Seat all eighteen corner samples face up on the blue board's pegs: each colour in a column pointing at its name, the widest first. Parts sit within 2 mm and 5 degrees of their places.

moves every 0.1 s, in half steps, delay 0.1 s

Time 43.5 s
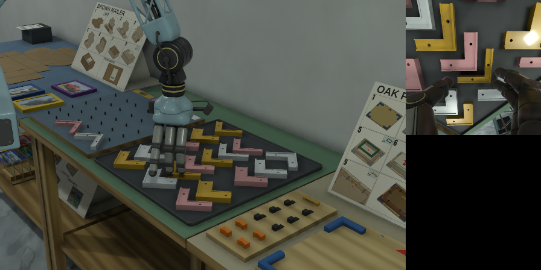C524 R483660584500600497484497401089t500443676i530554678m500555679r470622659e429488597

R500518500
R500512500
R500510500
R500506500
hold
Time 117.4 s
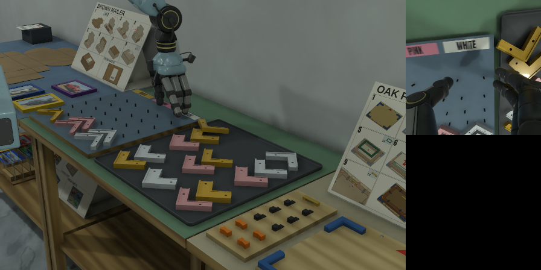C524 R479653666501600497545497411088t500443676i530555678m500555678r470625657e397511631

R606504454500548500500
R576502469499534498500
R550502479499520498500
R523500492501510497500
hold
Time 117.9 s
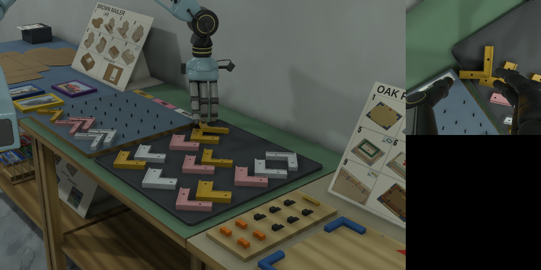C524 R503654656500600497510497401088t500443676i530555678m500555678r470625657e412519630

hold
hold
hold
hold
Rt500491499i500493500m500493500r500501499
hold
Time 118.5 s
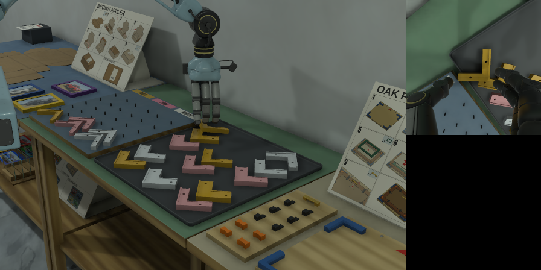C524 R504654656501600497508497400088t500443676i530555678m500555678r470625657e412519630

Ri500493500m500493500
Rt500495500i500494500m500494500r500501499
Rt500496500i500494500m500495500
Rm500496500
Rt500497500
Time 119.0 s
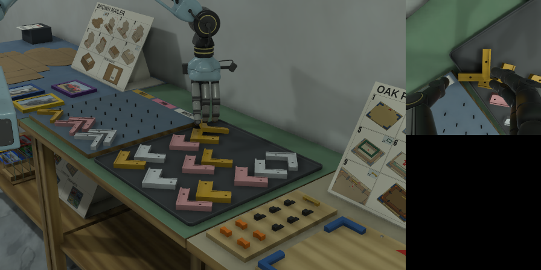C524 R504654656501600497508497400088t500434675i530545678m500545678r470626655e412519630

Rt500497500
Rt500497500
Rt500497500
hold
Rt500497500
hold
R504502494498500505500t500498500
R509506485495498513500t500498500
R514512481493498518500t500498500
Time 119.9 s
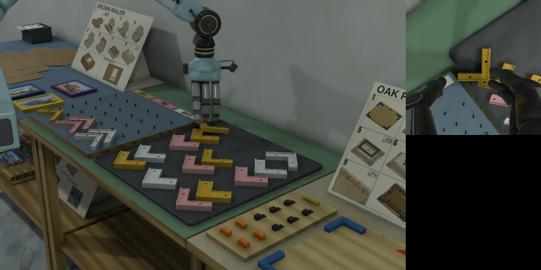C524 R504654655499600496508496400093t500427676i530543678m500543678r470626655e413520630

R513516484493498518500t500498500
R506520489496500515500t500498500
R501524493499500507500t500498500
R498520496
R497516497
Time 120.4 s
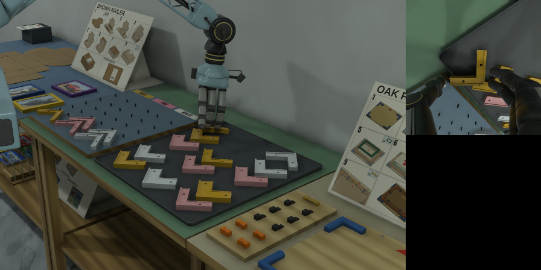C524 R506659652487599492510493401095t500425676i530543678m500543678r470626655e422527629

R499510498
R499508498
R500504500t500499500
Rt500498500
Rt500499501
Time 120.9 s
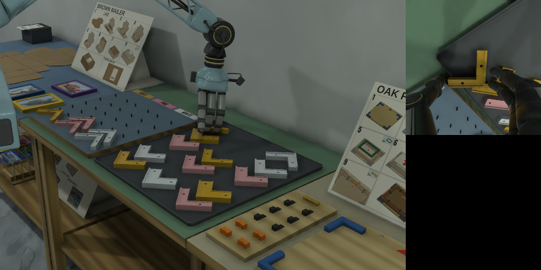C524 R506660651487599493510494401096t500424676i530543678m500543678r470626655e422527629

hold
Rt500499501
Rt500497500
Rt500496499
R498506501t500495498
Rt500497498
Rt500498498
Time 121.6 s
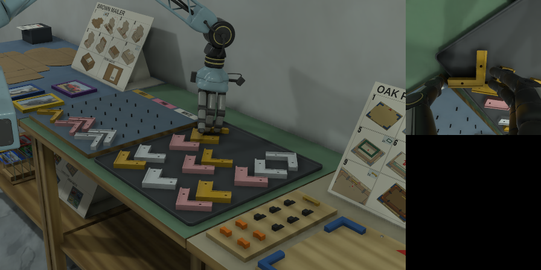C524 R506661651487599493510494401098t500422676i530543678m500543678r470626655e423527629

Rt500500498
Rt500501499
Rt500502501
Rt500512501i500496500m500496500
Rt500512502
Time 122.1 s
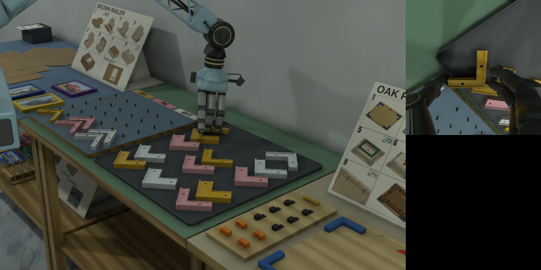C524 R506661652487599493509494401098t500422674i530543678m500543678r470626655e423528629

Ri500496500m500496500
Ri500496500m500496500
Ri500496500m500496500
Rt500506501i500496500m500496500
Ri500496500m500496500
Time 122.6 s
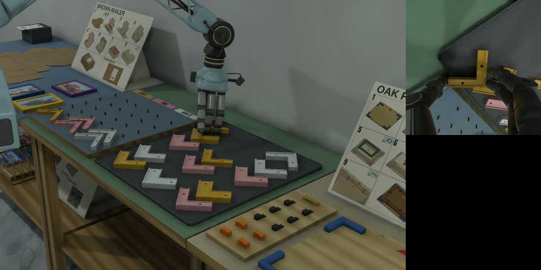C524 R506661652487599493509495401086t500427675i530537678m500537678r470626655e423527629

Ri500496500m500496500
Ri500496500m500496500
Ri500496500m500496500
Ri500496500m500496500
Ri500496500m500496500
Ri500495500m500496500
Ri500495499m500496500
R499502498i500494498m500495499
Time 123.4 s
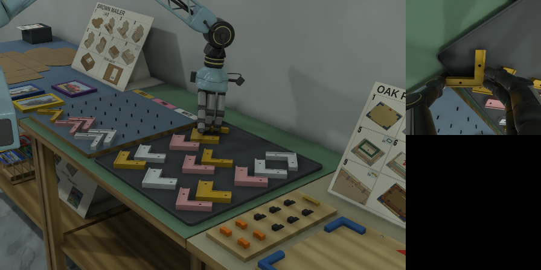C524 R506661652487599493509494401081t500427675i530530679m500531679r470626655e423527629

R499500498i500493498m500494499
R499492498m500493498
R500486500
R500478500
R498478501t500505500i500499500m500498500
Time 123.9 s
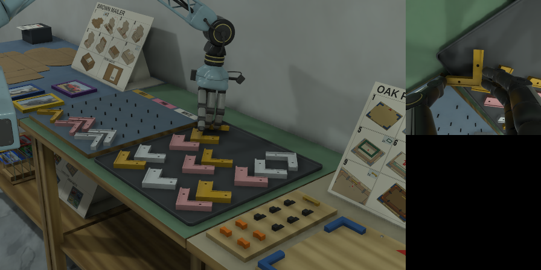C524 R506659651487599492509494401073t500431676i530526678m500527678r470626655e422526629

R498476501t500503500i500500501
R500478500m500499501
R502484499m500500501e494496502
R502492499
Rm500501500
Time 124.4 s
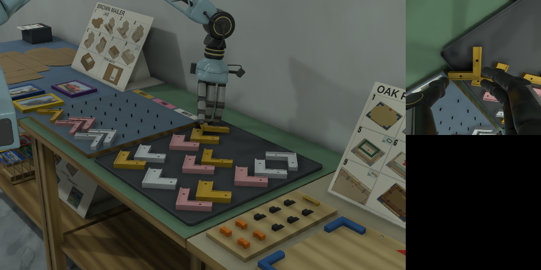C524 R506654651488599492509493401068t500434676i530526678m500526679r470626655e421524628

hold
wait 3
R500498500t500518500i500520500m500519500r500498502
Rt500515500i500523500m500523500
R500496500t500508500i500522499m500522499
Rt500498500i500514499m500515499
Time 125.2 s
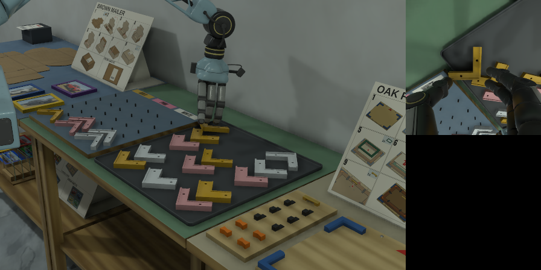C524 R506653652487599492509493401072t500445676i530541679m500540679r470625656e420524629

R500496500
Rm500504500
Ri500502500
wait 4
Rt500503500i500496500m500496500
R502500499t500507500i500493500m500493500
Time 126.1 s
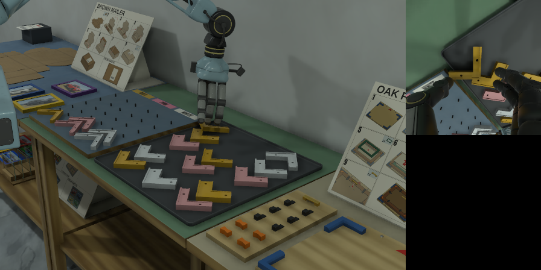C524 R506653652487599492509493401088t500444676i530555678m500555678r470624657e420523629

R504502498t500510500i500490500m500490500
R507504497502498499500t500512500i500489500m500489500
R509506496t500512500i500489500m500489500
R510506498t500512500i500489500m500489500
R510506498503498501500t500512500i500488500m500489500
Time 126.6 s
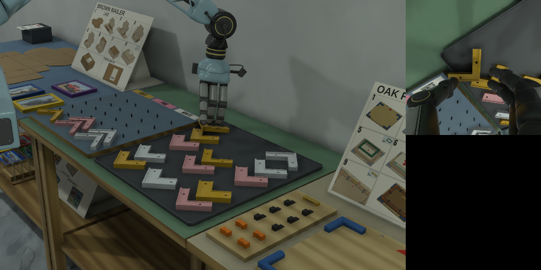C524 R507654651488599493510494401060t500457676i530540678m500540678r470624657e421524628

R510506498t500512500i500488500m500488500
R511506495502498499500t500503500i500498500m500498500
R512506497t500506498i500496499m500495499r500496504
R510506498502498499500t500503500i500498500m500498500r500500499
R511506495t500502500i500498500m500498500r500501499
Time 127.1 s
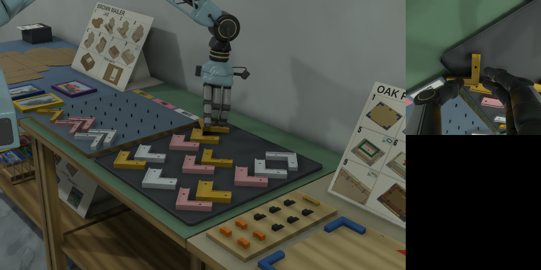C524 R510655651488599494512495401037t500469675i530529678m500529678r470623659e424525628

R511506495t500505499i500497499m500497499r500498502
R510506498500498500500t500500501i500501500m500500501r500502499
R510506498t500503500i500498500m500498500r500499501
R507504497502498499500t500499501i500500501m500500501r500501498
R506502498m500499500r500502498
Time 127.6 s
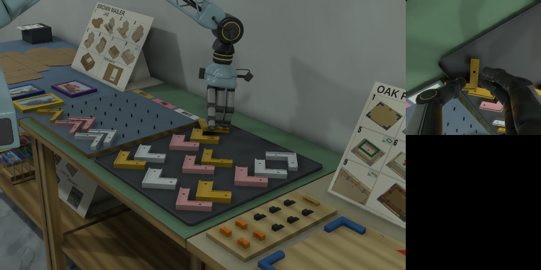C524 R512657650488599494513496401032t500472676i530527678m500527678r470622659e426527627

R504502498t500499500r500504496
Rr500503497
Rr500504496
Rr500503497
Rr500503497
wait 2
R498506501r500503497
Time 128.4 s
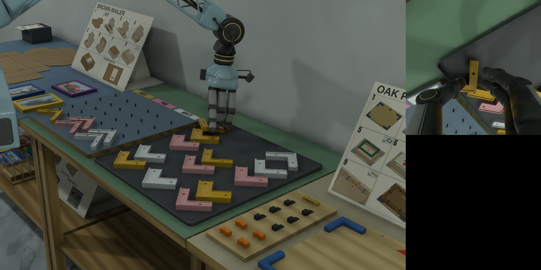C524 R513658650488599495514496401032t500471676i530527678m500527678r470620661e427527627

R497512499
R497518499r500503497
R499516498r500506495
R497514499
R497510499r500505496
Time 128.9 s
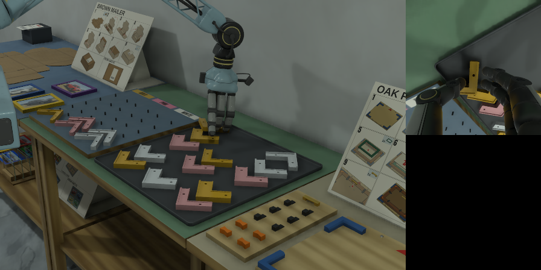C524 R513661650488599495514496401032t500471676i530527678m500527678r470619662e428529627

R499508498r500503497
hold
hold
R500500500
hold
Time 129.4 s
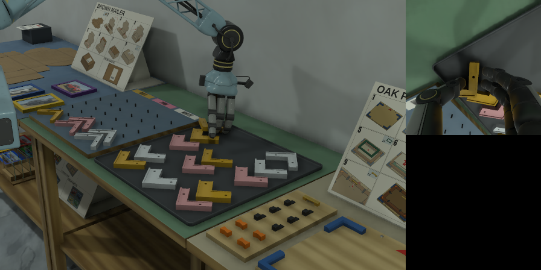C524 R512662650488599495514496401032t500471676i530527678m500527678r470625657e428529627

hold
Rt500504500i500496500m500496500
Rt500505500i500495500m500495500
Rt500505500i500495500m500495500
Rt500505500i500495500m500495500
Rt500502500i500498500m500499500
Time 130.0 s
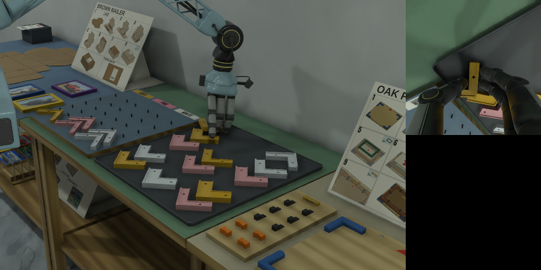C524 R512662650488599495514496401023t500476676i530522678m500522678r470625657e428529627

Rt500503499i500497499m500497499r500498502
Rt500501500i500498500m500498500r500500501
Rt500502500
Rt500505499i500496499m500496499r500498502
Rt500508497i500494498m500494498r500494505
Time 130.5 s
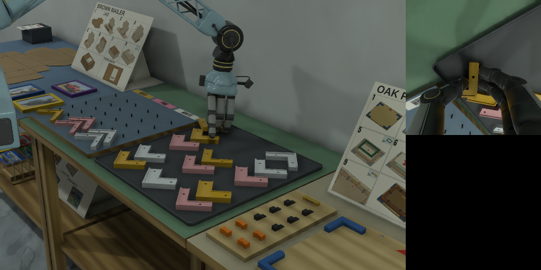C524 R513662650488599495514496401018t500478676i530519678m500519678r470624658e428529627

Rt500509496i500494497m500493497r500491508
Rt500509497i500495498m500492497r500492507
Ri500496499r500492506
Rr500493505
Ri500496499
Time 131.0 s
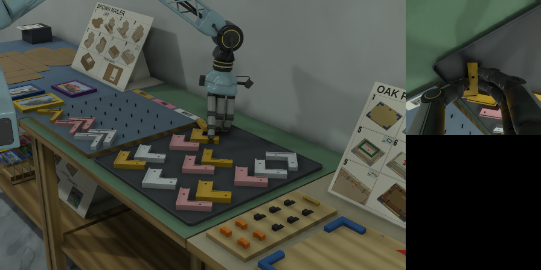C524 R512662650488599495514496401015t500480675i530516677m500519678r470611668e428529627

hold
R500498500
R500494500t500507497i500497499r500502499
R500490500t500507498
R500484500
R501482497
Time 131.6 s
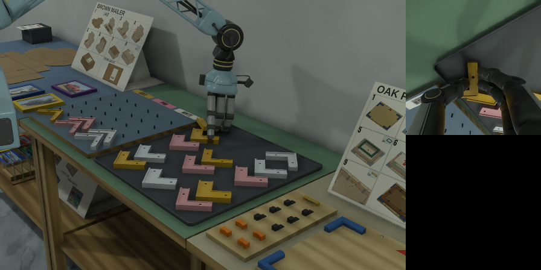C524 R513661650488599495514496401015t500480675i530516677m500519678r470607671e428529627

R506480493
R514484483501500497500t500506498i500498500m500493498
R524490474502500495500
R530496468504500494500m500494498e508494492
R533500462503500492500t500505498i500498499e511494491
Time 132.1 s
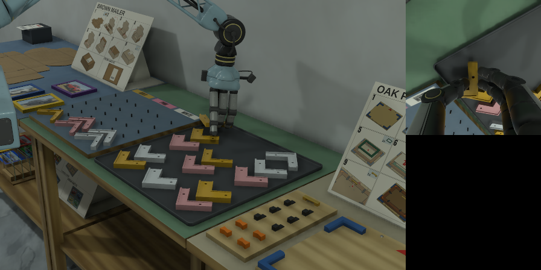C524 R515658647490599495514497401016t500480676i530517678m500519678r470608670e428526625

R537502460503500492500e514492487
R538500457503500492500i500499499
R535504461503500492500i500499500m500495498r500501499
R532510464503500492500m500494498
R527514471503500492500i500498500r500499500
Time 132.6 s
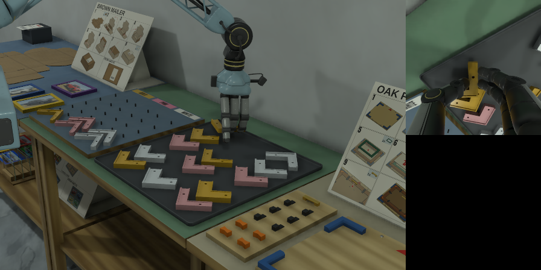C524 R524658637496600498514499401016t500480676i530517678m500519678r470608670e432524622

R519516479i500497499r500496502
R510514487501500497500r500495503
R505512496i500498499r500494503
R500508500
Rr500496502
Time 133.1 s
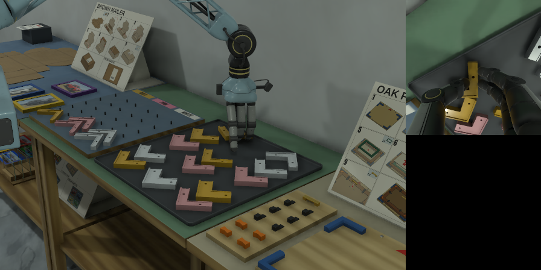C524 R529662632500600500514500401016t500480676i530517678m500519678r470603673e436525620

Rr500496502
hold
hold
R499502498r500497501
R499506498
R500510500
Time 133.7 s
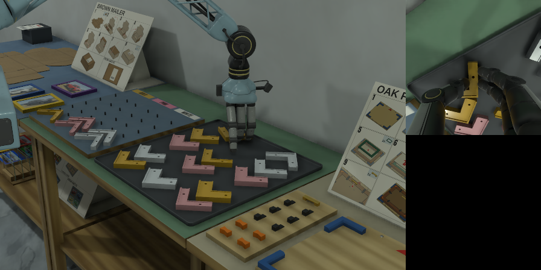C524 R528662632500600500514500401016t500480676i530517678m500519678r470596676e436525621

R500508500
R500506500
hold
hold
Rt500503499i500499500m500497499
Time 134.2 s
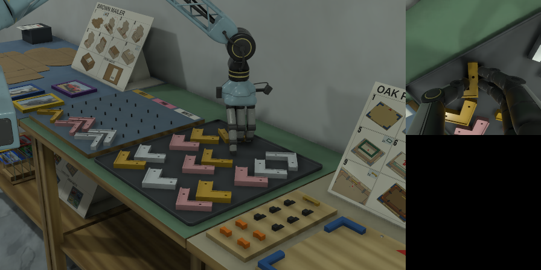C524 R528664633500600500514500401016t500480675i530517678m500519678r470595676e436526621

Rt500499500i500499500m500499500
Ri500501500m500501500
Rt500499500
Rt500499500i500502500m500502500
Rt500498500i500502500
Rt500494500i500506500m500506500r500502499
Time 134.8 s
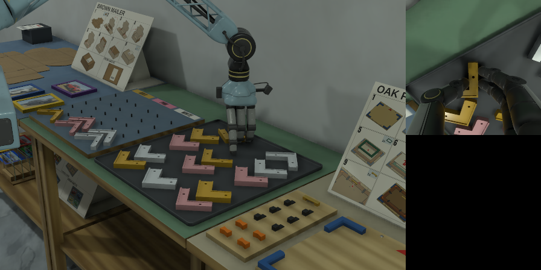C524 R528664632500600500514500401018t500479675i530518678m500520678r470595676e436526621

Rt500489500i500511500m500510500r500515492
Rt500484500i500516500m500515500r500517491
Rt500481500i500519500m500518500r500516490
Rt500480500i500520500m500519500r500516489
Rt500488500i500520499m500519499r500513490
